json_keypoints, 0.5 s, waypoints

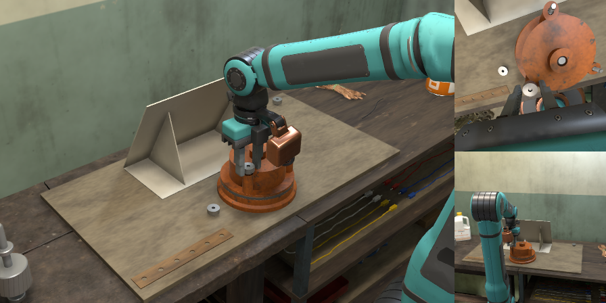R 462 65 122, -1 0 -100, -5 -100 0, 36. Camera -311 791 841, 64 -55 -54, -65 -76 0
{"arm": {"points": [462.3, 65.2, 242.3, 463.0, 92.9, 122.3, 460.1, 37.4, 122.4]}}

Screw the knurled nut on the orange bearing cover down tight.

{"arm": {"points": [462.5, 65.2, 242.6, 477.8, 76.5, 122.6, 445.7, 55.1, 122.7]}}
